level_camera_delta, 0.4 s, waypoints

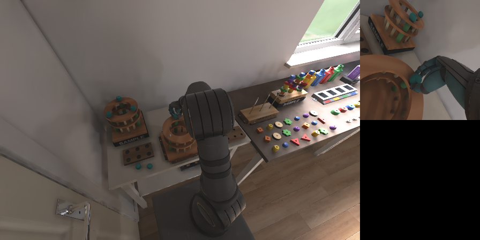R -24 577 517, 0 100 0, -68 0 73, 24, tips 12 20 105, 20 57 105, 5 55 105. Base. Camera 743, 0 76 64, 100 0 0

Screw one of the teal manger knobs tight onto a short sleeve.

R495480495499499500514t500494500i500506500m500510500 B500500500
